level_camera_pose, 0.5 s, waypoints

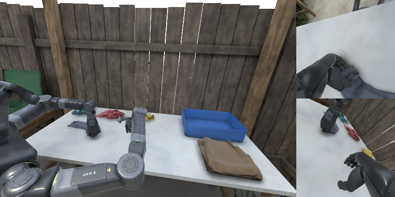R -97 528 742, 0 100 0, -45 0 89, 58, tips 15 10 124, 21 83 125, 4 83 125, -13 83 122, -28 86 109. L -413 612 878, -25 82 51, -36 -57 74, 40, tips 15 -19 124, 21 -74 125, 4 -74 125, -13 -74 122, -28 -76 109. Base. Camera 641, 1 35 94, 100 -4 0
R476632436500600500455500589058t500500500i500500500m500500500r500500500l500500500 L397653470475582551464443574040t500500500i500500500m500500500r500500500l500500500 B500500500

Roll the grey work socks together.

Rr500499500 L396654471475582551464443574026t500493500i500508500m500510500r500510500l500510500
